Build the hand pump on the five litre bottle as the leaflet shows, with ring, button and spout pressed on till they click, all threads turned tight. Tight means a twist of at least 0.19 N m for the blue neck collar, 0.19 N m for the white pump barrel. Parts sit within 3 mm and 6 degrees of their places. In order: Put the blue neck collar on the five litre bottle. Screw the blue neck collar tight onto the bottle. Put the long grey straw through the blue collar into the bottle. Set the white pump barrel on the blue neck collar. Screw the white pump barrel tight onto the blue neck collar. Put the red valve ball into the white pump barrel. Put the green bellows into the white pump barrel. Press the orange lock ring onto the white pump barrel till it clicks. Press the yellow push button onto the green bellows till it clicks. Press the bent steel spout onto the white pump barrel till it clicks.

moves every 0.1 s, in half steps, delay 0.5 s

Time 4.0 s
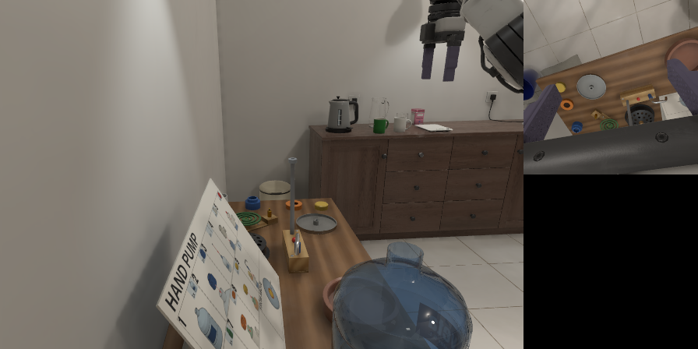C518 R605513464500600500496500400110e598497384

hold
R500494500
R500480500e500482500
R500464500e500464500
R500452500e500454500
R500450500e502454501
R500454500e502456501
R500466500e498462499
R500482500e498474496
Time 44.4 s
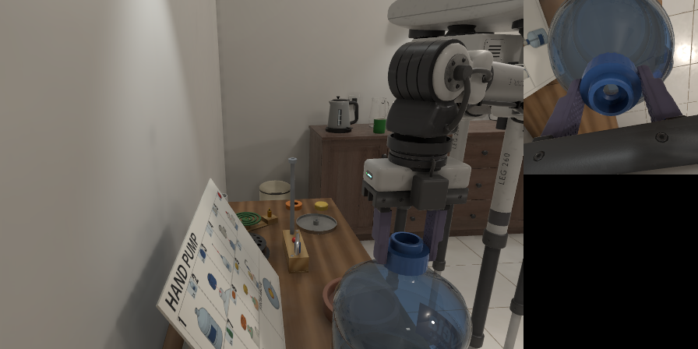C518 R545563349499600499600501503054e621515399

hold
hold
hold
hold
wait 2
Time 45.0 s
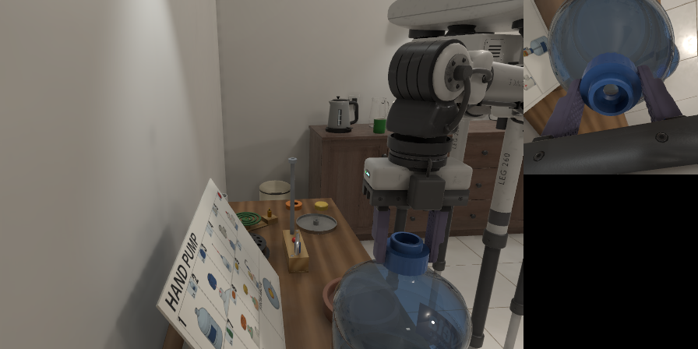C518 R545563349499600500600501497055e621516399

R500472500
R499444502
R496422512503496500500
R494420528504494501497
R487440560504492501500
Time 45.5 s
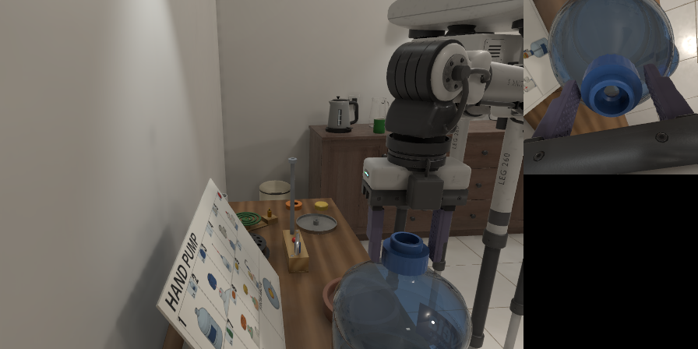C518 R545563349500600500600500496066e620516399

R481470591506490499500
R477492608508488499500
R473504612510488500493
R473508612509488502500
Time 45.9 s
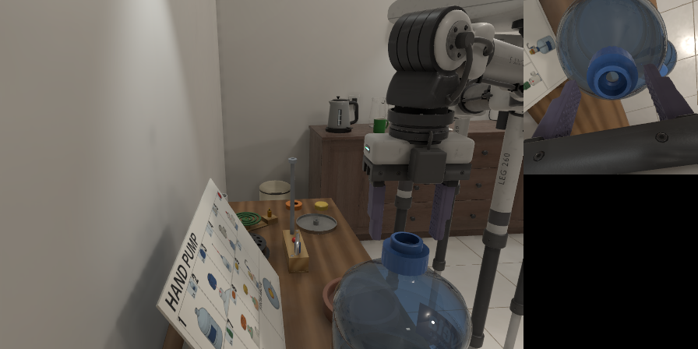C518 R544551351500600501600500498066e619509400

R475510614509488502497
R475512614509488502500
R473512612509488502497
R473510612509488502500
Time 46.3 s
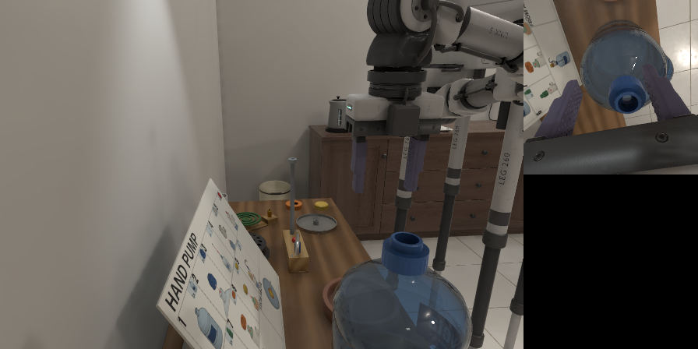C518 R540545370500600505600500505058e623506401

R472510614509488502500
R472512614509490502500
R472512614509490502495
R473510612509488502500
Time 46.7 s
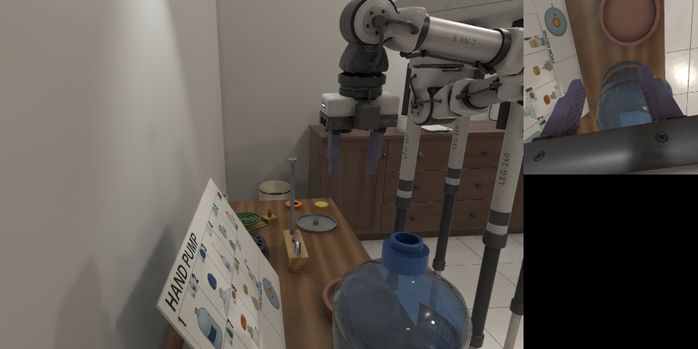C518 R535547394498599511599500514052e624507401

R473510612509488502497
R474510611508488503500
R473510612508488503497
R473510612508488503500
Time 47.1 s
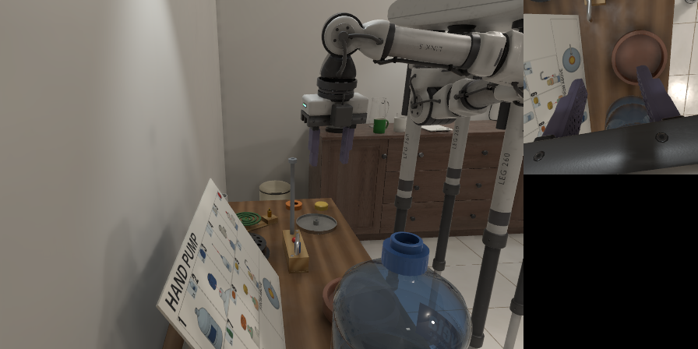C518 R531549416497599515598500521052e622507401

R474510608508490503500
R477508593506492502500
R480506573506492502500
R489504542
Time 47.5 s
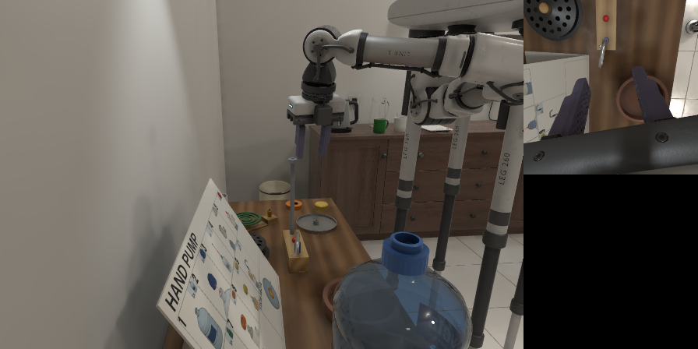C518 R525551443493598521595500531041e613505401

hold
hold
hold
R501518498
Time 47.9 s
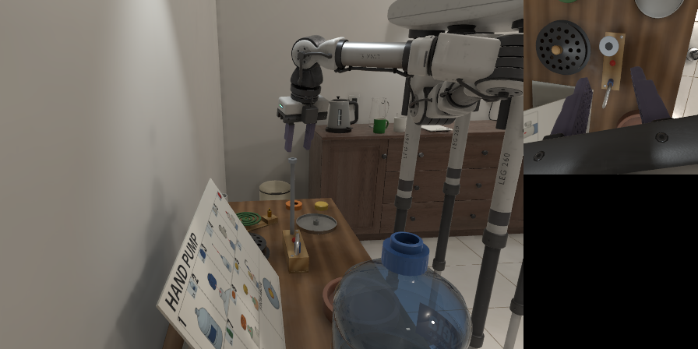C518 R520553464491597524593500537041e602503403

R501538498
R500542497
R500534497499500502500
R500520500
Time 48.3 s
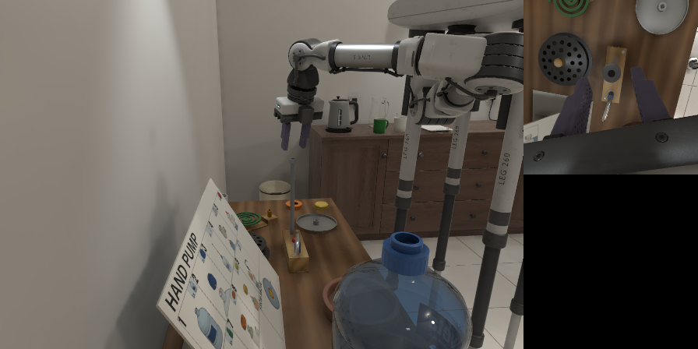C518 R519553468490596526592500539041e601503403

hold
hold
R500500500500500500477
hold
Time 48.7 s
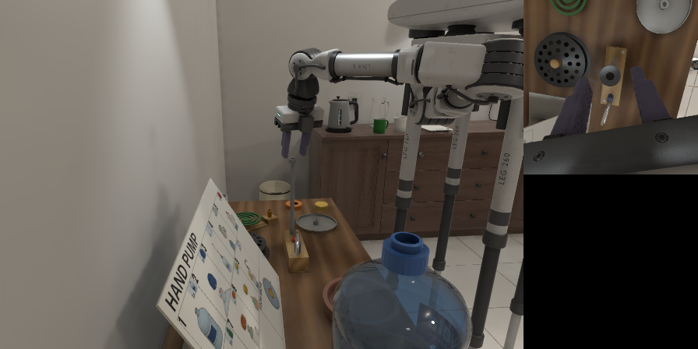C518 R519560467490596526592500539041e601507402

hold
hold
hold
hold
R500500500500500500495
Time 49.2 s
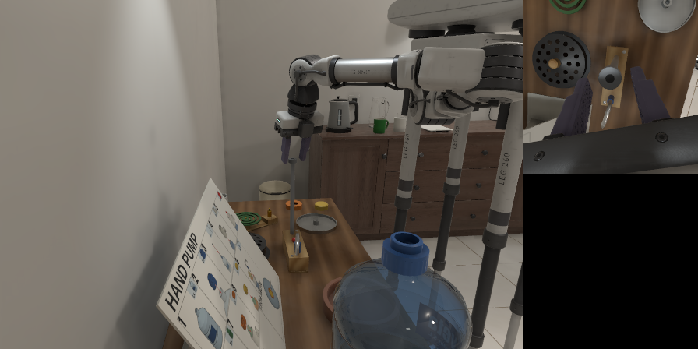C518 R519562467489596525592500539041e601507402

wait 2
R500474500
R500448500
R501432498
R502428494500496500500
R503420480500484500500
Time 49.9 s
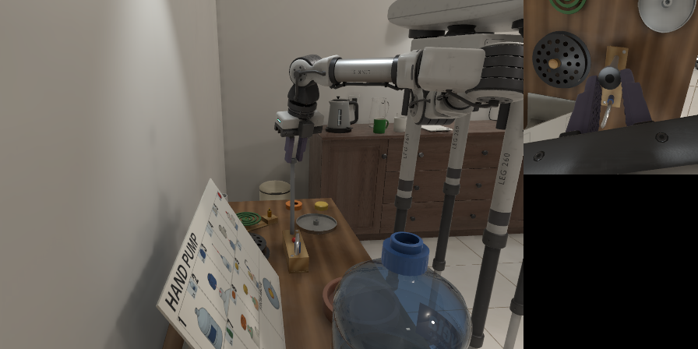C518 R519562467489596525592500539021e601507402

R506414465500472500500e528472506
R511416448501464498500e534492498
R514424435500462500500
R517434425500464500500
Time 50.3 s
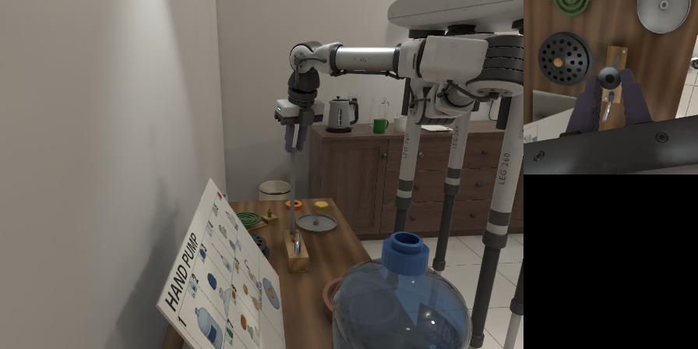C518 R519551467489596525592501539021e602502403

R519440422500464500500e544492501
R519446414498464499500e535506496
R520452410498462499500e537498500
R520454410500462500500
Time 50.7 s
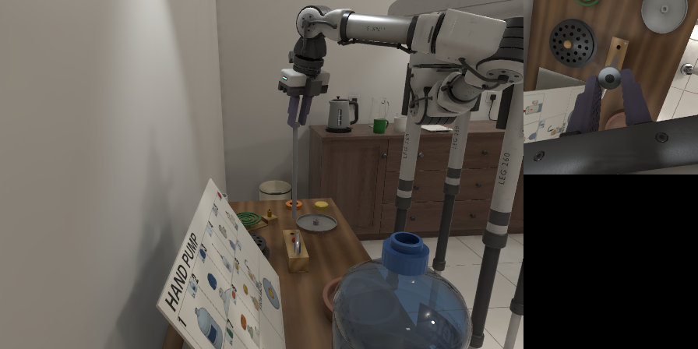C518 R521533458484596523582500558021e610497404

R522454411500464500500
R522454411500464500500
R520454410498464499500
R520454410498464499500
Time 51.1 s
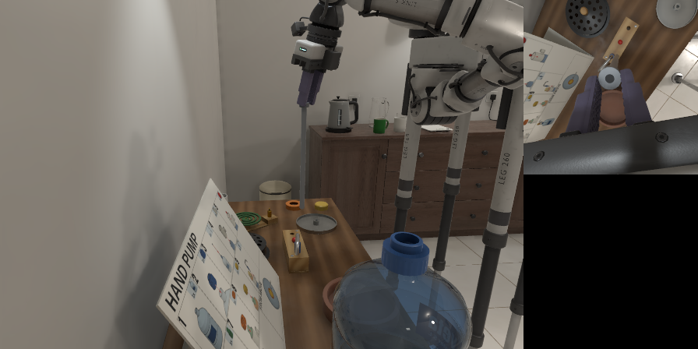C518 R524521441479596517564500577021e619496404

R522454411498462499500
R523454410500462500500
R521456408500464500500
R521458408498464499500e490496503
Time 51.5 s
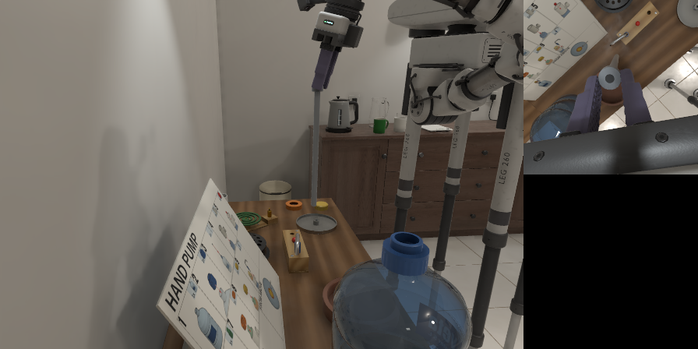C518 R529511421475596511540500592021e626492406

R523462407497462500500e487498500
R523466407500462500500
R524466405500464500500
R524470405498464499500
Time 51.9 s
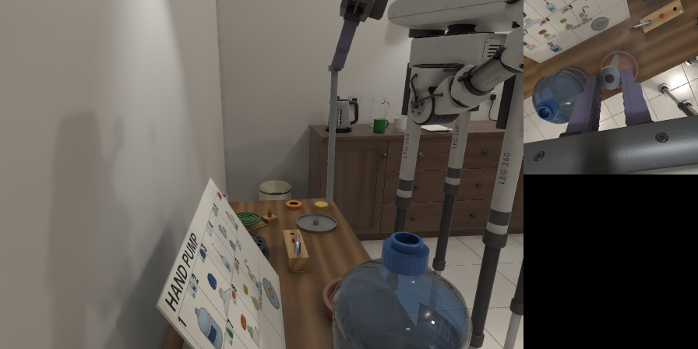C518 R533501402473596504514500599021e628487409

R523476402498464499500
R523482400497462500500
R523486402497464500500
R521492416498470499500
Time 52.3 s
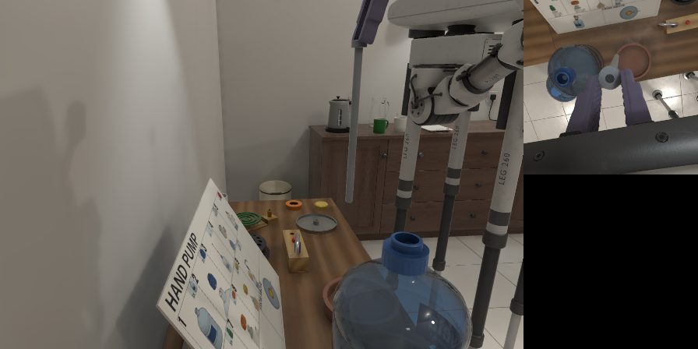C518 R538492382473596497486499599021e625485410

R515496434498476499500
R508500463498486499500
R501500488
hold
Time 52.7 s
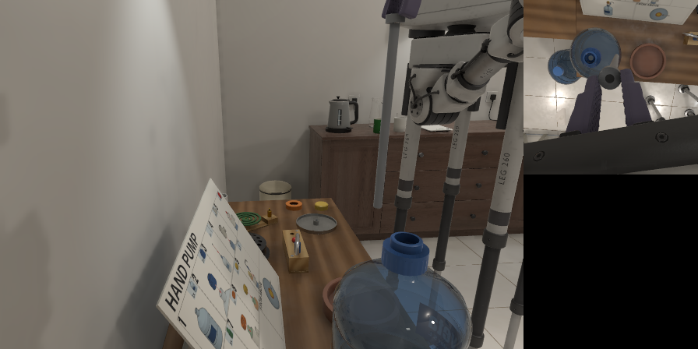C518 R542488363475596490463500593021e620482411

hold
hold
hold
R496514499
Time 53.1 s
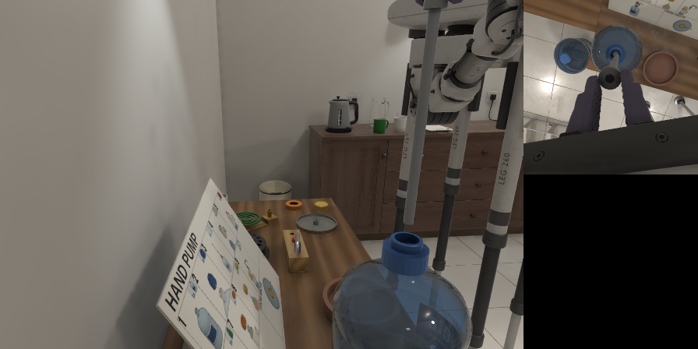C518 R546486349478596485447501585021e611481412

R494526498
R497532498
R498532499
R500536500
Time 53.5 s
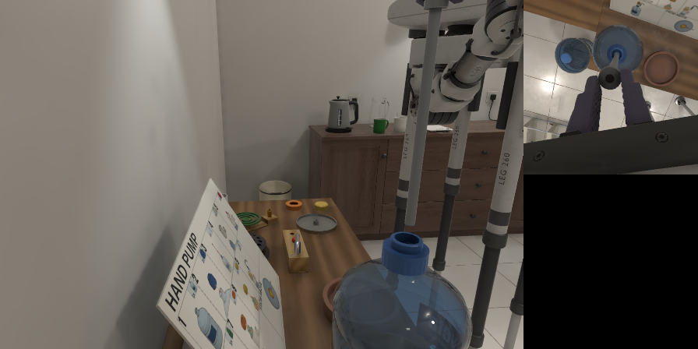C518 R546486349478596485447501585021e611481413

R500540500
R500556500
R500574500
R500584500
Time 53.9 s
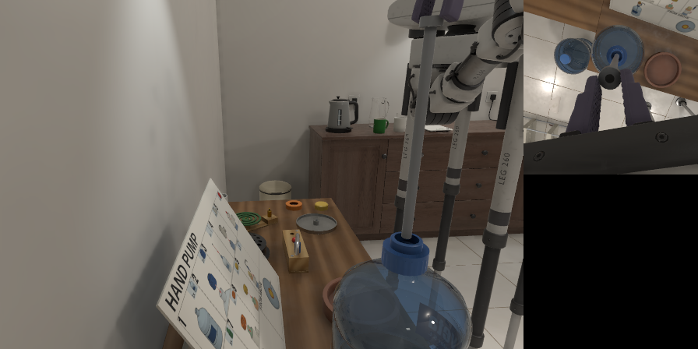C518 R545493349478596485447501585021e615484410

R500584500
R502584501
R503586500
R501586498
